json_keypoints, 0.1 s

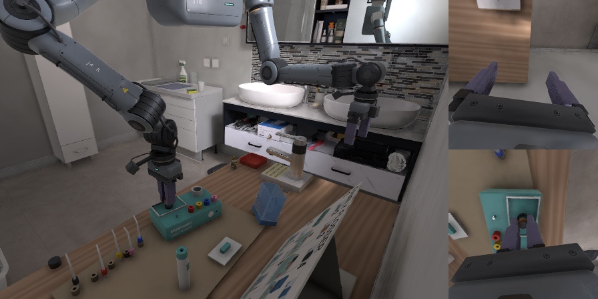R 256 -321 890, 0 0 -100, -99 -16 0, 17. L 518 266 1013, 0 0 -100, 0 100 0, 94. Base. Camera 823 -595 1320, -69 60 -41, 65 76 0
{"right": {"points": [255.7, -320.7, 1009.8, 274.0, -317.8, 889.8, 237.8, -323.6, 889.7]}, "left": {"points": [517.7, 265.7, 1133.2, 517.8, 322.7, 1013.2, 517.7, 208.7, 1013.2]}, "base": [0.0, 0.0, 0.000]}

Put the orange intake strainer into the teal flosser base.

{"right": {"points": [255.7, -320.7, 1007.8, 271.9, -318.2, 887.8, 240.0, -323.3, 887.8]}, "left": {"points": [517.7, 265.7, 1133.2, 517.7, 322.7, 1013.1, 517.7, 208.7, 1013.2]}}
